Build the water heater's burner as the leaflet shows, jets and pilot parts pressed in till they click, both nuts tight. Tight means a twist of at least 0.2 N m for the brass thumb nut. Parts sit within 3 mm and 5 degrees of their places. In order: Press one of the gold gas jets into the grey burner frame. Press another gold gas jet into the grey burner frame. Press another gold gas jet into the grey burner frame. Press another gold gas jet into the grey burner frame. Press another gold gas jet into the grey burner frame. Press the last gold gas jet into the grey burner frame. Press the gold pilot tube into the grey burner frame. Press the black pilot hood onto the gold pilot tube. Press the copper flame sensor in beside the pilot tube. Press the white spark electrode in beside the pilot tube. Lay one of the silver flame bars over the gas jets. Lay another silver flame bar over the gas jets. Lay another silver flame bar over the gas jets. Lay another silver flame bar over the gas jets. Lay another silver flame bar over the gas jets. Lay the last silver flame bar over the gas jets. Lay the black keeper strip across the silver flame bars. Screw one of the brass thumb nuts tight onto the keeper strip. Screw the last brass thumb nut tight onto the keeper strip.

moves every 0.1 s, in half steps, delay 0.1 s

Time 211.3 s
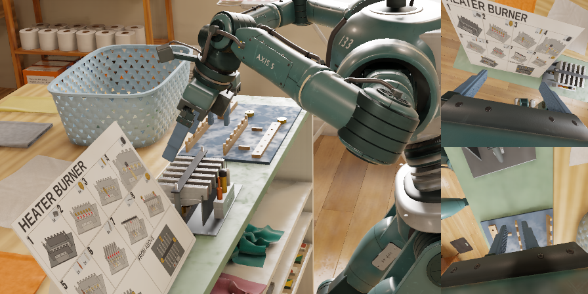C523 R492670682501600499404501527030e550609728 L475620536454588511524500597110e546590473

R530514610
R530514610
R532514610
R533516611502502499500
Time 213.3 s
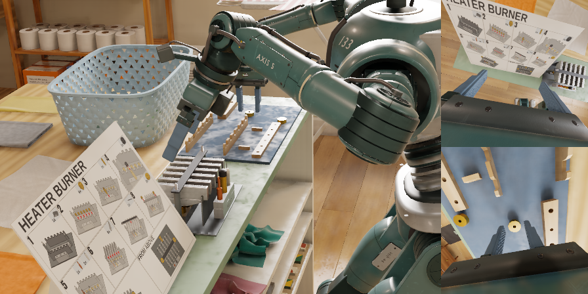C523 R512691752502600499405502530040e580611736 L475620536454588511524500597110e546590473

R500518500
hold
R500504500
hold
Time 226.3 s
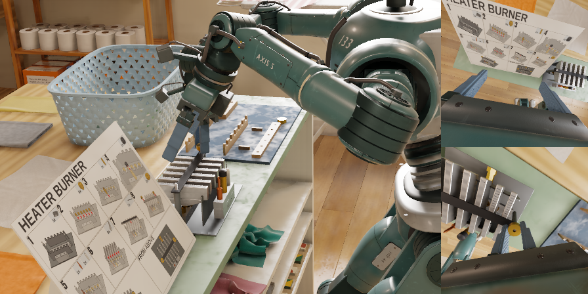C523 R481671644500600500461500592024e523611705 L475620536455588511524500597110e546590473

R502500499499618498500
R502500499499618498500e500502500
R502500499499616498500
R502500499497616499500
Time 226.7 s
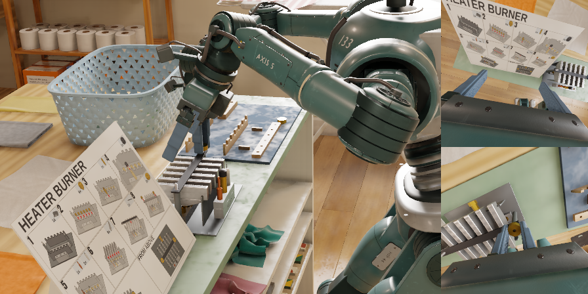C523 R481671644500600501551499586024e523612705 L475620536455588511524500597110e546590473

R502500499497618499500e500500500
R502500499497618499500
R502500499499610498500
R502500499499570498500
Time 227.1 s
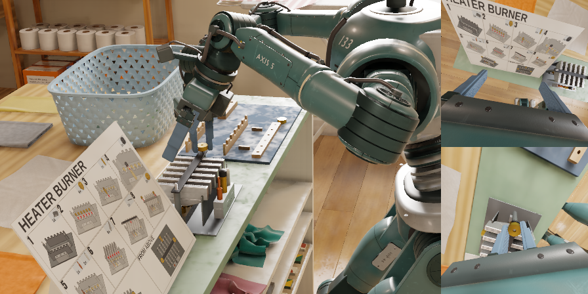C523 R481671644500600500598500519024e523612705 L475620536455588511524500597110e546590473

R502500499499528498500
hold
hold
R502500499499454498510
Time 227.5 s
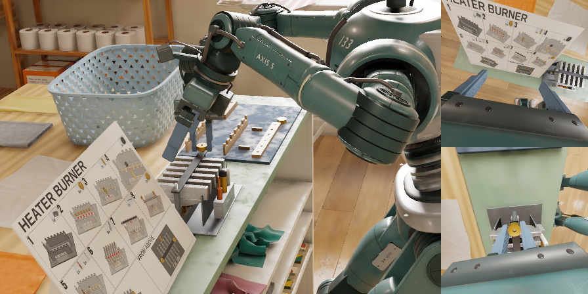C523 R481671644501600500599499488024e523613705 L475620536455588511524500597110e546590473

R502500499500406500508
R500498500498384501500e501490502
R498498501500384500500
R498500501500384500500
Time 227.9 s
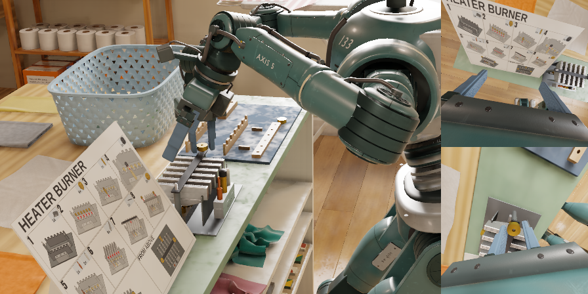C523 R482671644501600500592499540032e523612705 L475620536454588511524500597110e546590473

R500502500500384500500
R500500500500382500500
R500498500501382502500e501492502
R500500500498384501500
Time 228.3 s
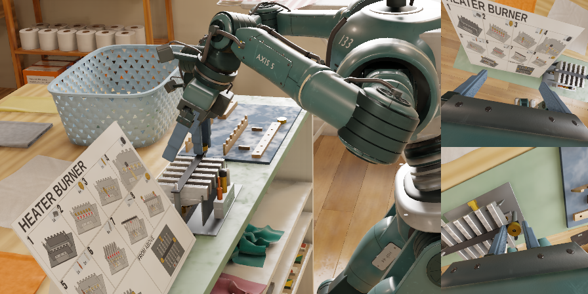C523 R481671644501600500532499595032e523612705 L475620536455588511524500597110e546590473

R500500500500384500500
R500500500500384500500
R500500500501382502500e500496500
R500500500501384502500
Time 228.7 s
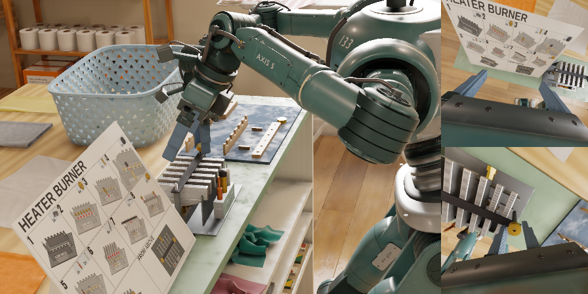C523 R481671644501600500451501587032e523611705 L475620536455588511524500597110e546590473

R500500500501382502500
R500502500500384500500e501494502
R500500500500384500500
R500498500500384500500
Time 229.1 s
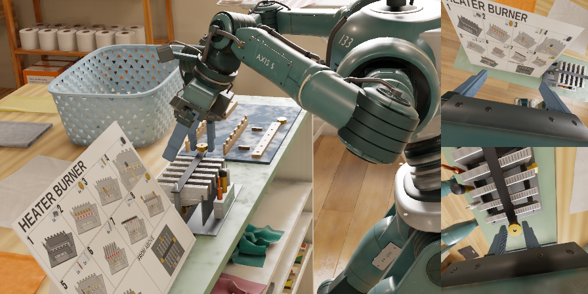C523 R481671644501600500402501522032e523610705 L475620536455588511524500597110e546590473

R500498500500382500500
R500500500501384502500e500496500
R500500500499382503500
R500500500498384501500
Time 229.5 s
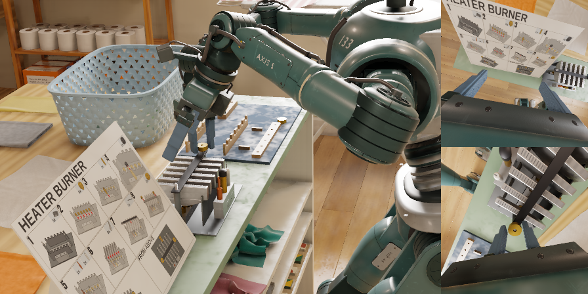C523 R481671644501600500413501451032e523610705 L475620536454588511524500597110e546590473

R500502500500384500500e501494502
R500500500501384502500
R500498500501384502500
R500498500500384500500
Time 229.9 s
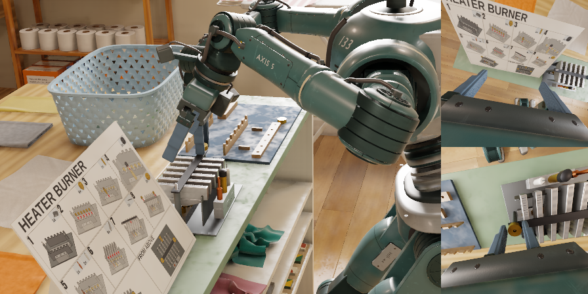C523 R481671644501600500478500402032e523609705 L475620536455588511524500597110e546590473

R500502500500390500500
R500502500500430500500
R500500500500472500500
hold
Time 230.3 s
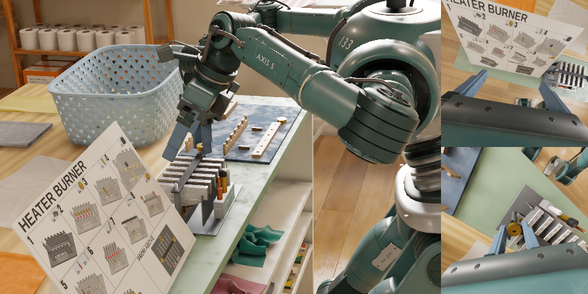C523 R481671644501600500556500417032e523610705 L475620536454588511524500597110e546590473

hold
R500500500500544500468e500496500
R500500500500586500500
R500500500500608500500e500498500
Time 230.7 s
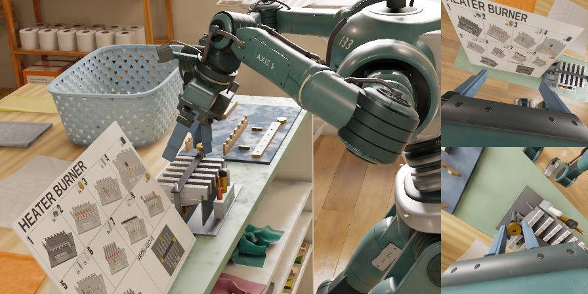C523 R481671644501600500549500413027e523610705 L475620536454588511524500597110e546590473

R500500500500608500500
R500500500499610498500
R500500500499610498500e500500500
R500500500500610500500
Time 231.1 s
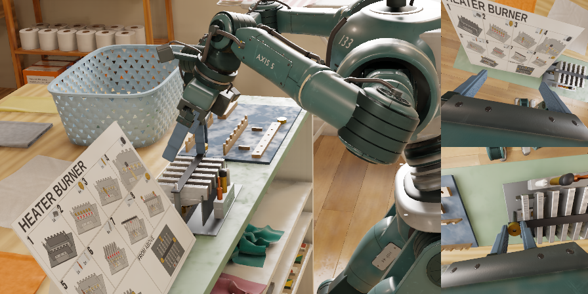C523 R481671644501600500475500403025e523610705 L475620536455588511524500597110e546590473

R500500500500608500500
R500500500499608498500e500502500
R500500500499608498500
R501500502499610498500
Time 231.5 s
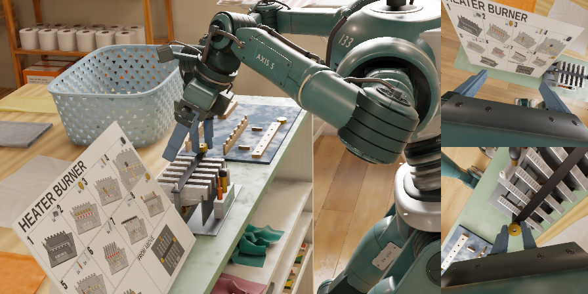C523 R481671644501600500419501441025e523610705 L475620536455588511524500597110e546590473

R501500502501608497500e500500500
R501500502501608497500
R501500502501608497500
R500500500499610498500e500502500
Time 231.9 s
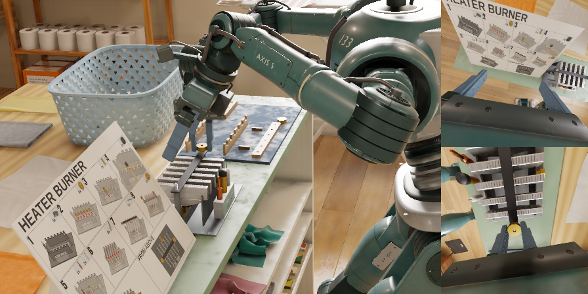C523 R481671644501600500403501524025e523610705 L475620536454588511524500597110e546590473

R503500501499610498500
R503500501499608498500
R503500501499608498500e501498502
R502500499499608498500
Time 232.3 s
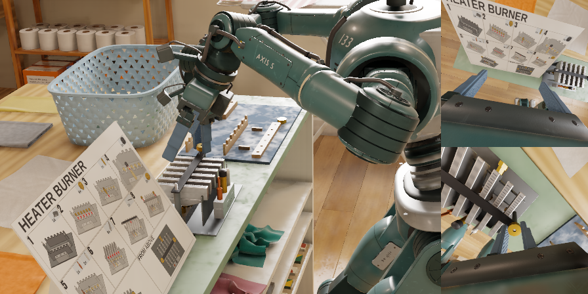C523 R481671644501600500440500580025e523611705 L475620536455588511524500597110e546590473

R502500499499610498500
R502500499499608498500
R502500499499608498500e500502500
R502500499499608498500
